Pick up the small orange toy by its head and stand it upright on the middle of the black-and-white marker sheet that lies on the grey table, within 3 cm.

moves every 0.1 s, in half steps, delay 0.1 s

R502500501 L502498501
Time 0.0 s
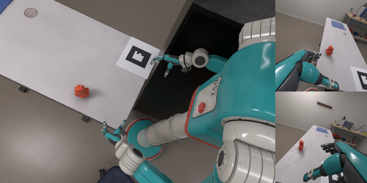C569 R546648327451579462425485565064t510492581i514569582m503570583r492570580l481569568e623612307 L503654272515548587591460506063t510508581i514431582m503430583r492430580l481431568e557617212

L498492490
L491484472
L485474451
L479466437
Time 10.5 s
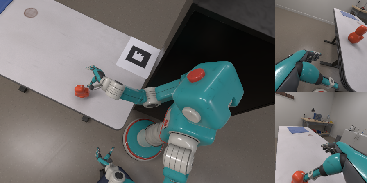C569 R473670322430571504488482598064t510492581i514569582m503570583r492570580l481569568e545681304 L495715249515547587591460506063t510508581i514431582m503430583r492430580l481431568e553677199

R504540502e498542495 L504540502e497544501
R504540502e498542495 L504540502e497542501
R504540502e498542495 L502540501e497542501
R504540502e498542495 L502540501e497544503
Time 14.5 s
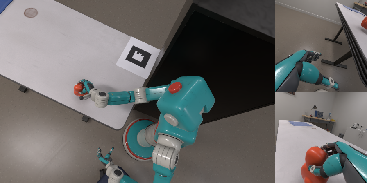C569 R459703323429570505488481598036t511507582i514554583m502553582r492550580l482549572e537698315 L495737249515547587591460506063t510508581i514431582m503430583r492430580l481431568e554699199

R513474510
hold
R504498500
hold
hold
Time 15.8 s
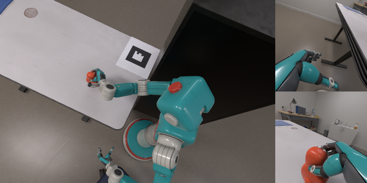C569 R476699340436571530525482595036t510507582i514554583m502553582r491550580l482549572e540700326 L495737249515547587591460506063t510508581i514431582m503430583r492430580l481431568e554699199

R541498539500538500500
R542498537500538500500
R543498535498538499500
R540498536498536499500
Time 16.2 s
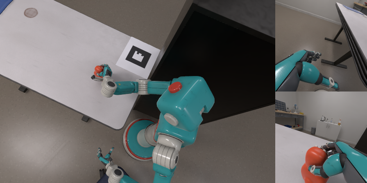C569 R485699348447571546550483585036t510507582i514553583m502553582r491550580l482549572e541700327 L495737249515547587591460506063t510508581i514431582m503430583r492430580l481431568e554699199

R539498536500536500500e497500488
R539498534500538500500e497504474
R540500532500538500500e495502473
R539498534500538500500e492498479
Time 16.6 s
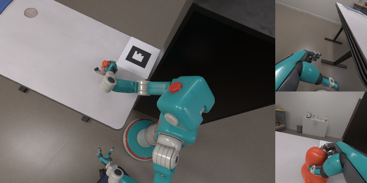C569 R493699356461571559571483568036t510507582i514553583m502552582r491550580l482549572e540701324 L495737249515547587591460506063t510508581i514431582m503430583r492430580l481431568e554699199

R539500534500536500500e492496483
R539500534500536500500e491492487
R539500534500538500500e490488493
R539500534500538500500e488486497
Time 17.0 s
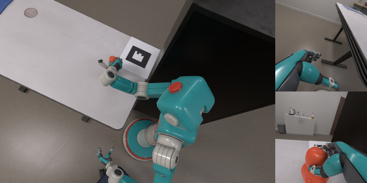C569 R501699363479571567587483546036t510507582i514553583m502552582r491550580l482549572e539700321 L495737249515547587591460506063t510508581i514431582m503430583r492430580l481431568e554699199

R541500535500536500500e489486499
R543500535500536500500t500523495i499488498m501493499e489484504
R544500534498538499500e490482508
R546500534498538499500e488482512
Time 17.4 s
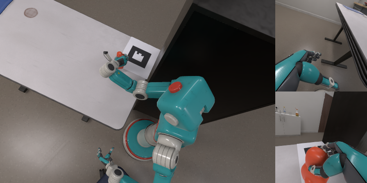C569 R510699370498572570596483521036t510507582i514553583m503553583r491550580l482549572e537697322 L495737249515547587591460506063t510508581i514431582m503430583r492430580l481431568e554699199

R547502537500536500500e491482515
R549502538500536500500e493482521
R552504540500538500500e494482526
R558506542500538500500e499484530
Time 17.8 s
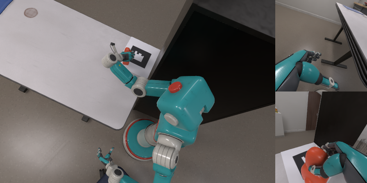C569 R521700378517572567598482494036t510507582i513553583m503553583r491550580l482549572e536694326 L495737249515547587591460506063t510508581i514431582m503430583r492430580l481431568e554699199

R562510542500536500500e504488535
R565514541500532500500e509494537
R562520538500520500500e515506525
R555526528500508500500e515518511
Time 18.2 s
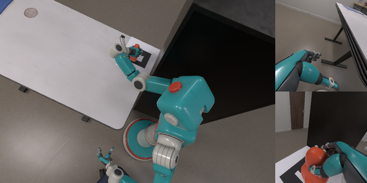C569 R534703387532572562594482472036t510507582i513553583m503553583r491550580l482549572e538694332 L495737250515547587591460506063t510508581i514431582m503430583r492430580l481431568e554699199

R537526515
R517522506
R506514501
hold
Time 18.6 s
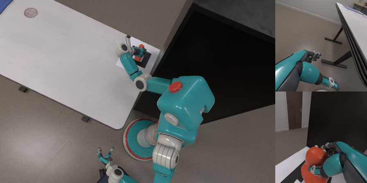C569 R538708389532572562594482472036t510507582i513553583m503553583r491550580l482549572e540697332 L495737250515547587591460506063t510508581i514431582m503430583r492430580l481431568e554699199

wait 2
Rt500513498i500493499m500496499r500498500
Rt500501500i500499500m500499500r500499500
Rt500498500i500502500m500502500r500502500l500502500
Rt500496500i500504500m500504500r500504500l500505500
Rt500492500i500509500m500510500r500512500l500510500
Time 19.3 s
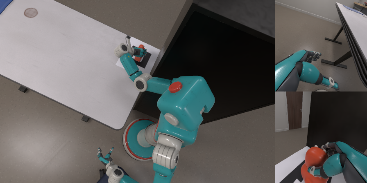C569 R538708389532572562594482472041t510504582i514556583m503555583r491552580l482551572e540697332 L495737250515547587591460506063t510508581i514431582m503430583r492430580l481431568e554699199

Rt500491500i500510500m500510500r500513500l500512498
Rt500494500i500506500m500507500l500509498
Rt500499500l500506498
R502494496t500496499i500505499m500506500r500506500l500506497
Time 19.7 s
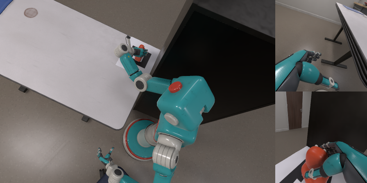C569 R538708389532572562594482472058t510496582i514564583m503564583r491564580l482562571e540697332 L495737250515547587591460506063t510508581i514431582m503430583r492430580l481431568e554699199

R497484488r500506500l500506497e500498500
R491474476e497500497
R487464465e488494483
R484456459500492500500e484494468
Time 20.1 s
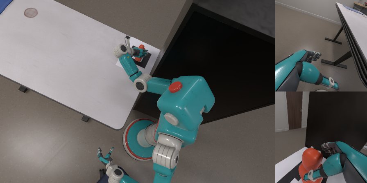C569 R536703384532572562594482472064t510493581i514569582m503570583r491570580l482568568e539697330 L495737250515547587591460506063t510508581i514431582m503430583r492430580l481431568e554699199

R483454457500480500500e491502463
R485458456500472500500e499510464
R487464461500472500500e503512470
R489468466500476500500e499508478
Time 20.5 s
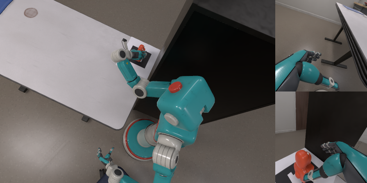C569 R532694375521572566598482489064t510492581i514569582m503570583r491570580l482568568e538699322 L495737249515547587591460506063t510508581i514431582m503430583r492430580l481431568e554699199

R491474472500482500500
R493480477500488500500
hold
hold
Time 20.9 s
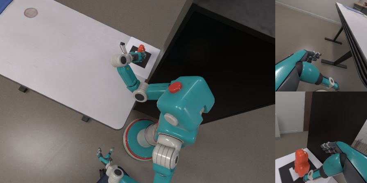C569 R529690370514572568598482498064t510492581i514569582m503570583r491570580l482568568e538699319 L495737249515547587591460506063t510508581i514431582m503430583r492430580l481431568e554699199

hold
hold
hold
R502500501
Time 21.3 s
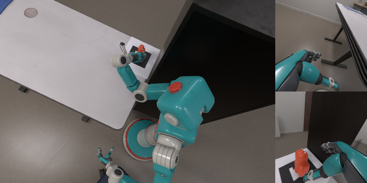C569 R530690371514572568598482498064t510492581i514569582m503570583r491570580l482568568e538699319 L495737249515547587591460506063t510508581i514431582m503430583r492430580l481431568e554699199

hold
R502500501
hold
